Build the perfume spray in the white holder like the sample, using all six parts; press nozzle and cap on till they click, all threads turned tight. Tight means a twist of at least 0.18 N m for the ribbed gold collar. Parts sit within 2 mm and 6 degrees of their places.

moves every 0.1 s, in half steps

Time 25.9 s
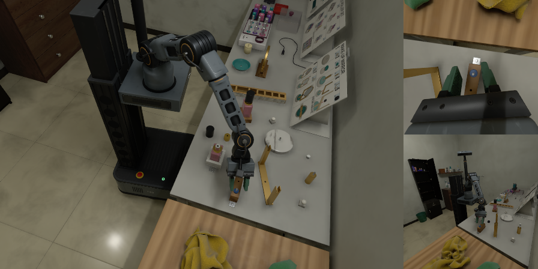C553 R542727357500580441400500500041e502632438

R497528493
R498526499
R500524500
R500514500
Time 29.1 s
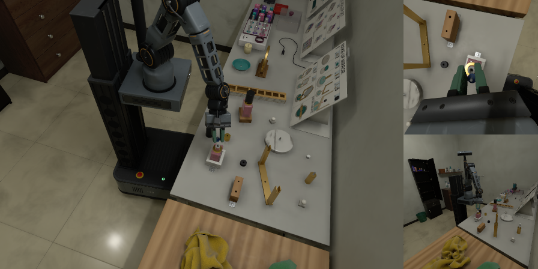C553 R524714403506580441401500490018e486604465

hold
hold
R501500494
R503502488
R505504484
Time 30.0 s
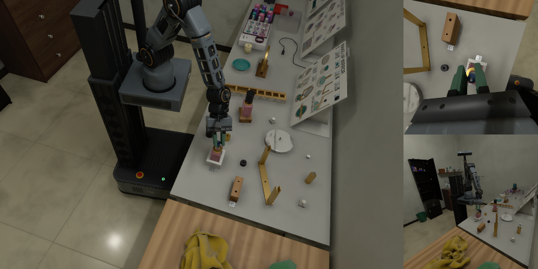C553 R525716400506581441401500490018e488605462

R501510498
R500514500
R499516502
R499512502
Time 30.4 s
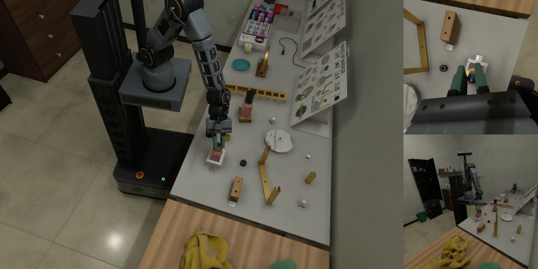C553 R525718399506580441401500490018e489607461

R500508500
hold
hold
R500500500500500500516
hold
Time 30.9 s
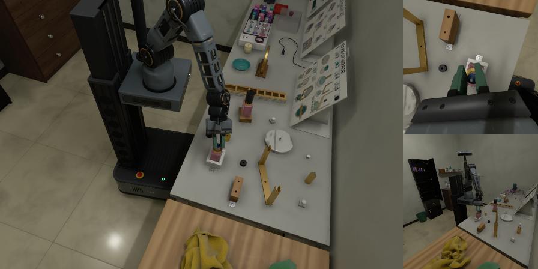C553 R525719399506580441401500490018e490607460

hold
hold
hold
hold
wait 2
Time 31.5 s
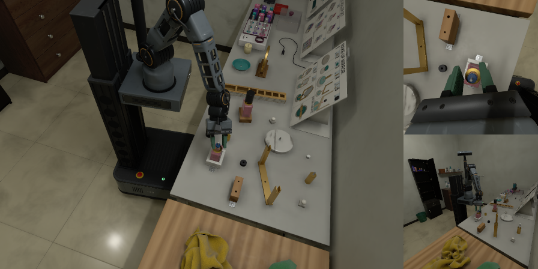C553 R525719399506580441401500490034e490607460

R500476500
R501456503500498500516
R507458519509492501500
R517474534520484503500
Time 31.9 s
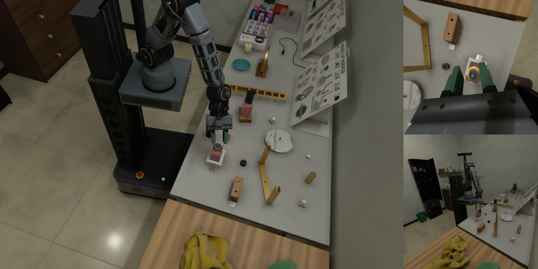C553 R526713401507582443401500487034e486603465

R523490540523480505500
R521506543525480506500
R521516546525478506500
R521518546526478507500
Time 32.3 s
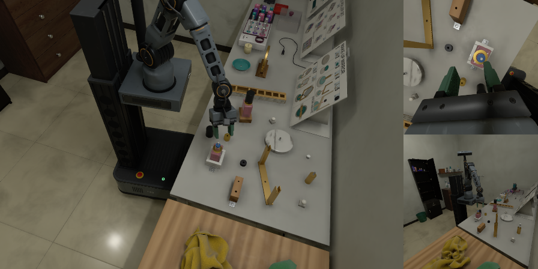C553 R530713411511591460404500472050e484602467

R520520545525478508500
R520520545524478510500
R520524547524478510500
R520528547524480510500
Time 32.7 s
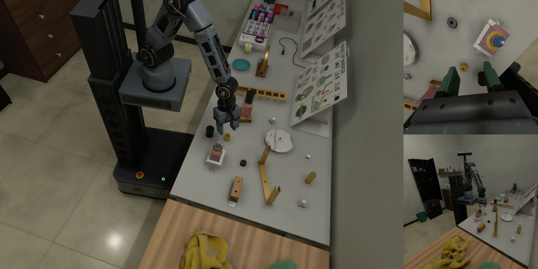C553 R535717421509597479410500457050e488604466

R519538546523480512500
R518550544523478512500
R515566537519482511500
R511576528514486508500
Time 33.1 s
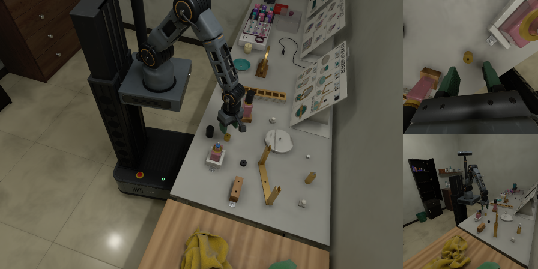C553 R539728430502600496417500444050e497610462

R507566516507492504500
R501548505503498502500
R499524502
hold
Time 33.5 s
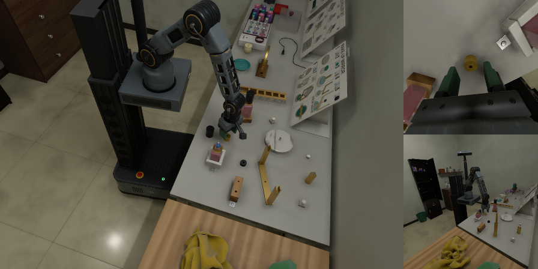C553 R539739432500600500419500441050e504617458

hold
hold
R500500500
R500510500
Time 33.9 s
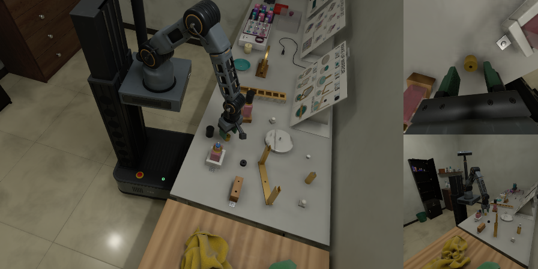C553 R539739432500600500419500441050e504617458

R500526500
R500536500
R500536500
R500526500
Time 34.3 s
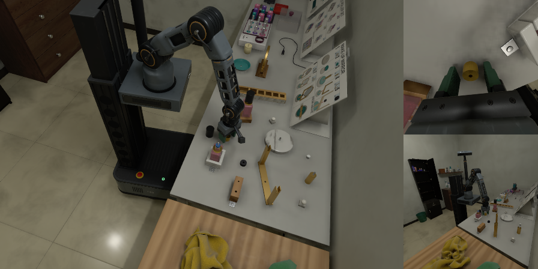C553 R539747432500600500419500441050e507621456

hold
hold
R500498500500500500460
R500500500500500500460
R500500500500500500460
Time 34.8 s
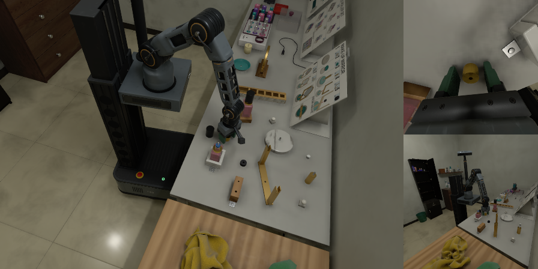C553 R539747432500600500419500441050e508622455

hold
R500500500500500500460
R500500500500500500467
hold
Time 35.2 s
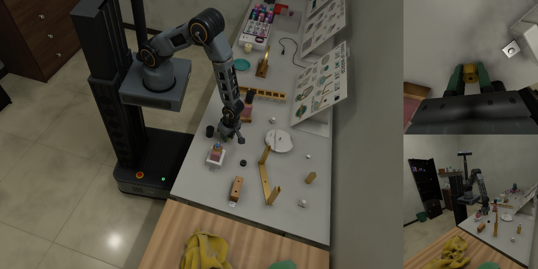C553 R539747432500600500419500441028e508622455

hold
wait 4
R498474499
R498446496
R495426490
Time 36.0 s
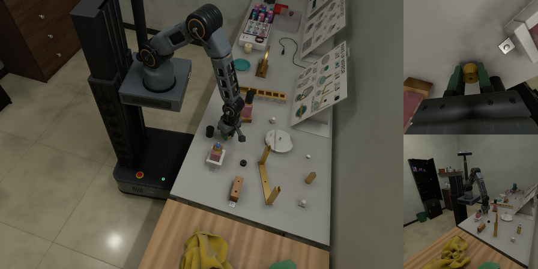C553 R539742432500600500419500441027e505618457

R491420480500504500500
R485418467500506500500
R479420454500508500500
R471430440500512500500
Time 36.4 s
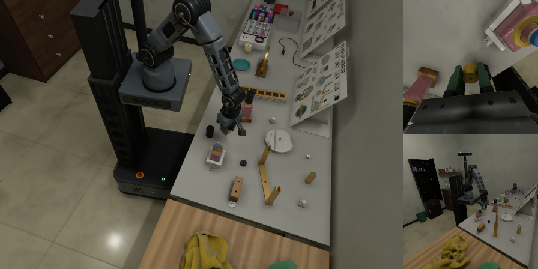C553 R536724425501600500417501445027e494609461

R465442427500514500500
R463454422501514503500
R464464424501514503500
R471484440499512502500
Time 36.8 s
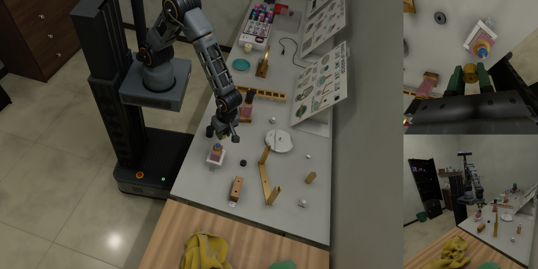C553 R528713409500600501411500454027e487607457

R478500459498508499500
R489506479498504499500
hold
hold
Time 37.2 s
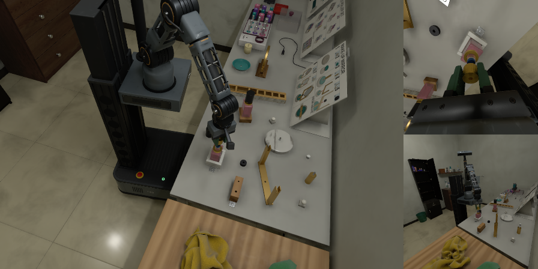C553 R525713403500600500409500458027e486608455

R502500501
hold
hold
R497502501
R496508502
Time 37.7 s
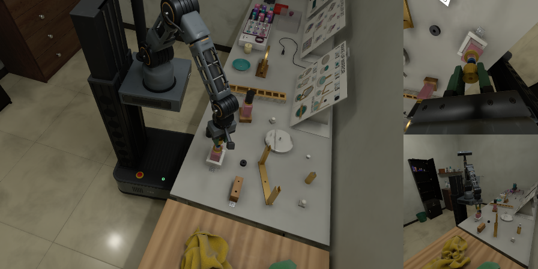C553 R525713403500600500409500457027e486608455

R497520501
R500530500
R500528500
R499520502
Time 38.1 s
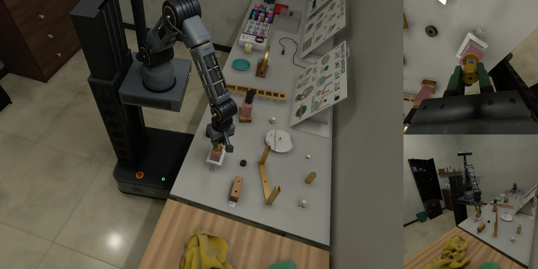C553 R525719403500600500409500458027e488610453

R499516502
R500514500
R501514498
R500514500
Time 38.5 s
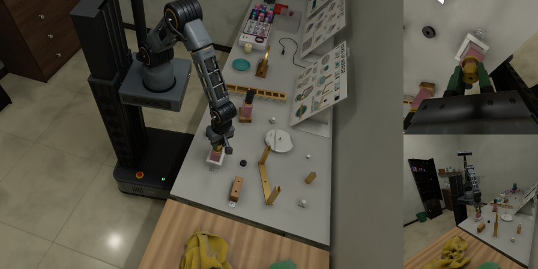C553 R525722403500600500409500457027e489611451

R500510500
hold
hold
R499502502500546500500
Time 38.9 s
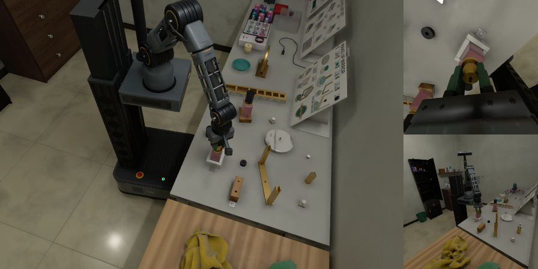C553 R525723403500600500408500461027e489612451

R499502502500594500500
R500502500502610501500
R500502500502612501500
R500502500500612500500
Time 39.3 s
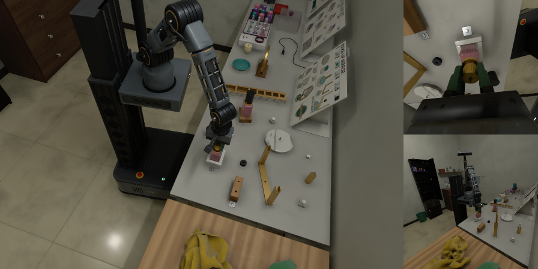C553 R525723403500600500409500540027e489612451

R499502502500612500500
R499502502502612501500
R499502502502612501500
R499502502502612501500
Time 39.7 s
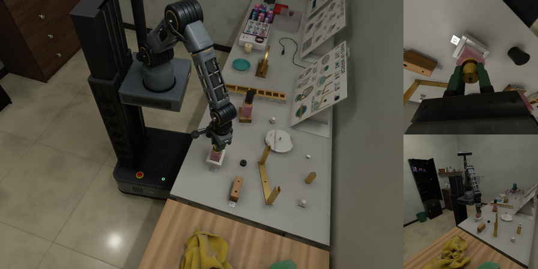C553 R525723403500600500469500595027e489612451

R499502502502614501500
R499502502502612501500
R499502502502610501500
R499502502502610501500
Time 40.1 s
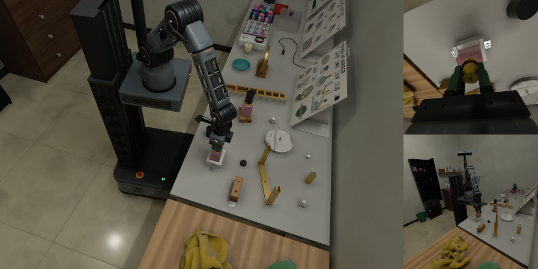C553 R525723403500600500550500587027e489612451

R498502503502612501500
R498502503500612500500
R498502503500610500500
R501502503503610499500
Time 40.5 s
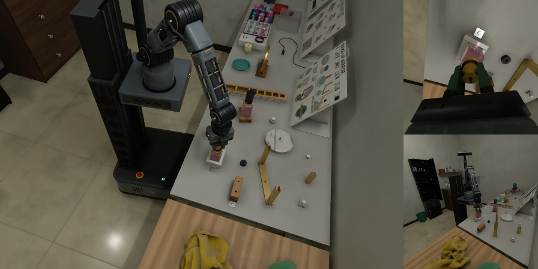C553 R525723403500600499598500521027e489612451

R501504503503612499500
R501504503502612501500
R501502503500610500500
R501502503500610500500
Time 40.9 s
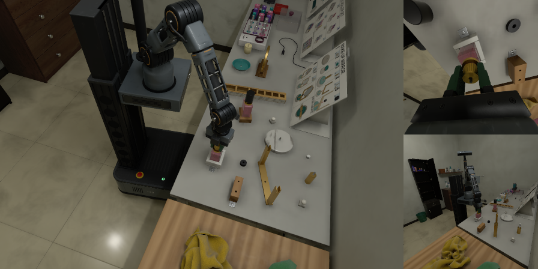C553 R525723403500600500581500442027e489612450

R499502502500612500500
R499502502500612500500
R501502503500610500500
R501502503500612500500
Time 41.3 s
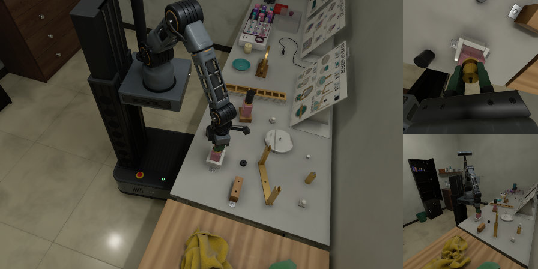C553 R524723403500600499511499401027e489612451

R502504501502612501500
R500504500503610499500
R499502502500602500500
R501502503500566500500
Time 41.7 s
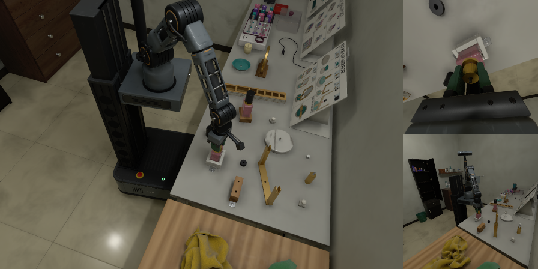C553 R524723403500600500439500421027e489612450

hold
R500502500
hold
R500502500500500500510
hold
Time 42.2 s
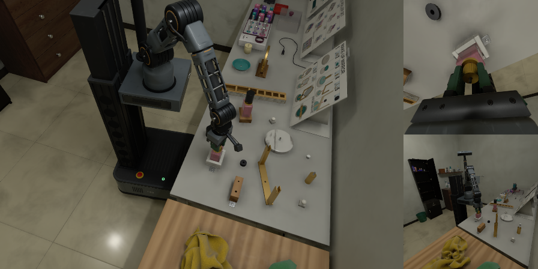C553 R524723403500600500435500424027e489612450

hold
hold
hold
hold
R500500500500492500500
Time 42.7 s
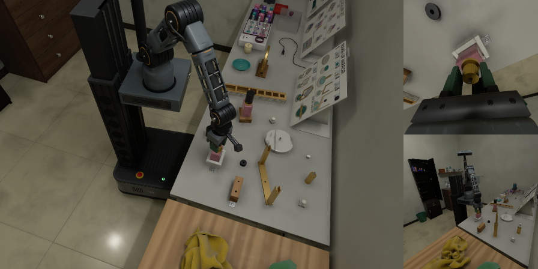C553 R524724403500600500436500423037e489612450

R500500500500454500500
R500500500500412500500
R500500500500392500500
R500500500500390500500
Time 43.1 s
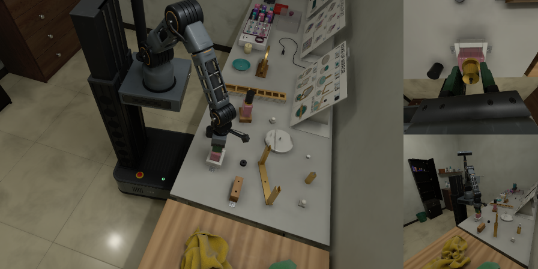C553 R524724403500600500495500400037e489612450

R500500500500390500500
R500500500500390500500
R500500500500388500500
R500500500500388500500
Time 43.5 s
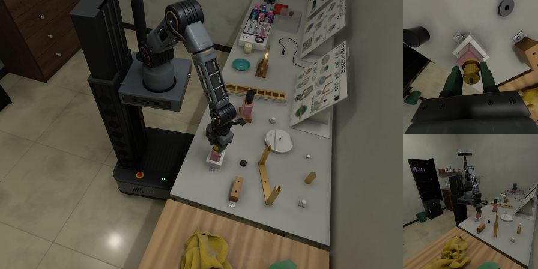C553 R524724403500600500571500429037e489612450

R500500500500390500500
R500500500500390500500
R500498500500388500500
R500498500500388500500
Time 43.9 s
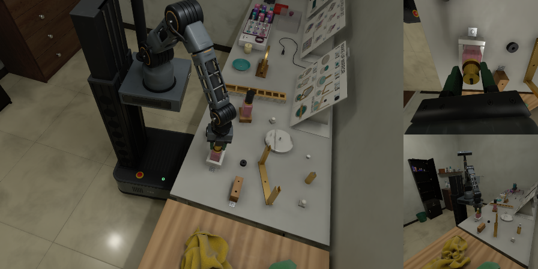C553 R524724403500600500600500506037e489612450

R500500500500390500500
R500500500500390500500
R500500500500390500500
R500500500500390500500
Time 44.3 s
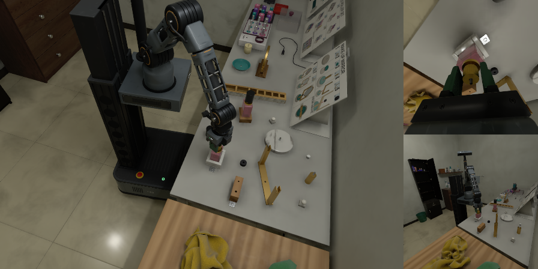C553 R524724404500600500563500577037e489612450

R500500500500390500500
R500500500500388500500
R500500500500388500500
R500500500500390500500
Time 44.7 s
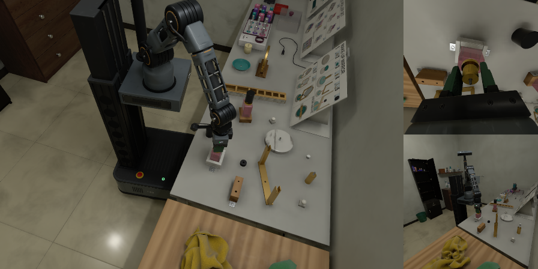C553 R524724403500600500485500599037e489612450

R500500500500390500500
R500500500500390500500
R500500500500390500500
R500500500500388500500
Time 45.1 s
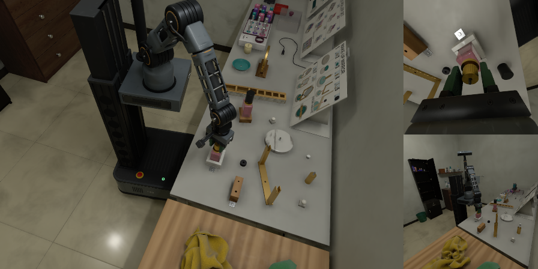C553 R524724403500600500417500555037e489612450

R500500500500388500500
R500500500500390500500
R500500500501390498500
R500498500501398498500
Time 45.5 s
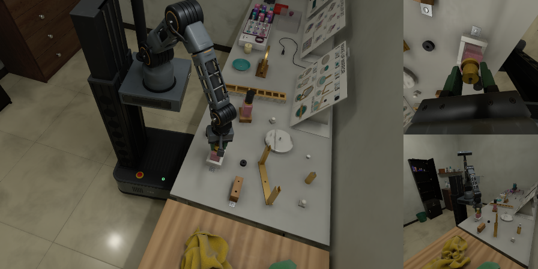C553 R525724403500600501403500476037e490612450

R500498500498436499500
R500500500498476499500
R500500500500496500500
R500500500500500500462
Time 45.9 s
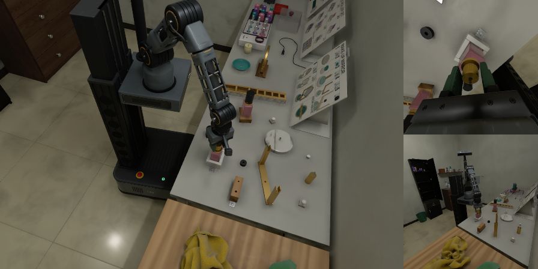C553 R525723403500600500409500458037e489612450

hold
hold
hold
hold
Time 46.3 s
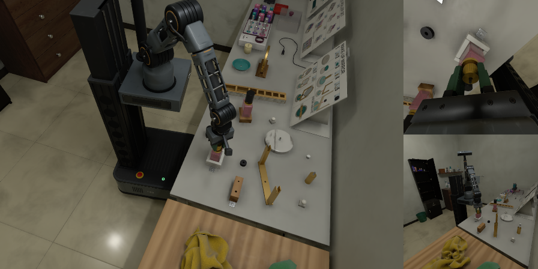C553 R525724404500600500409500458028e489612450

hold
R500500500500508500500
R500500500500548500500
R500500500500588500500
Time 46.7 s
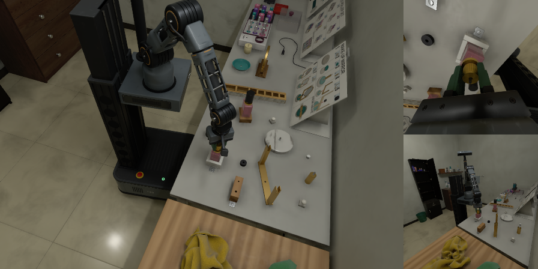C553 R525724404500600500402500481028e489612450

R500500500502606501500
R500500500502610501500
R500500500500612500500
R500500500500612500500
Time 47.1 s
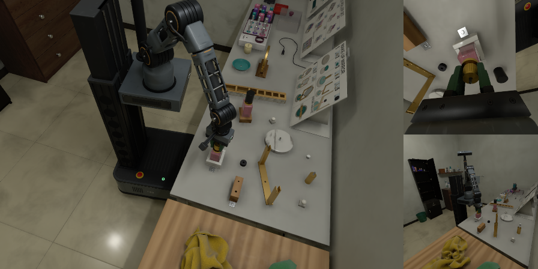C553 R525724403500600500420500560028e489612450

R500500500502610501500
R499500502502610501500
R499500502500612500500
R499500502500610500500
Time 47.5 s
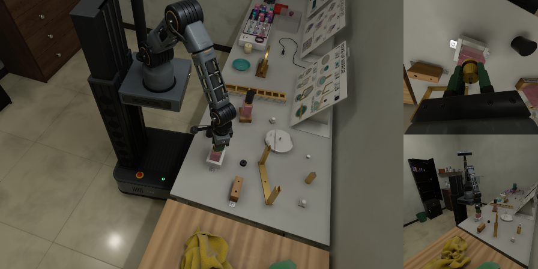C553 R525724403500600499490501600028e489612450

R500500500502610501500
R500500500502612501500
R499500502502612501500
R499500502500610500500
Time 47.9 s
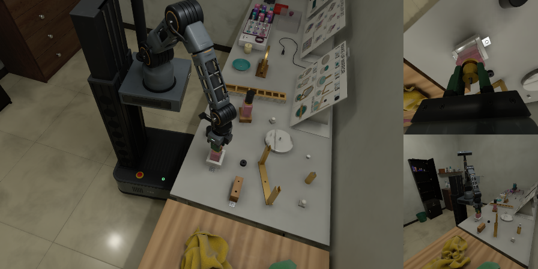C553 R525724403500600500567500574028e490612450

R499500502500610500500
R499500502501612498500
R499500502503612499500
R502500501502610501500
